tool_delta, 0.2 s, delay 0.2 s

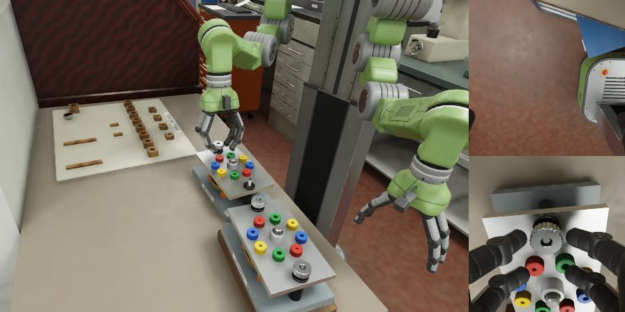R -6 421 717, 8 98 -17, 91 0 41, 32, tips 18 -24 147, 18 24 147, -18 24 147, -18 -24 146. L 351 447 448, 0 100 0, -64 0 77, 126, tips 18 74 147, 18 -74 147, -18 -74 147, -18 74 147. Base. Camera 520, 4 53 84, 100 -7 0

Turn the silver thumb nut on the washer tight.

R508514499479500389501t500501500m500500500r500500500 L500500500 B500500500
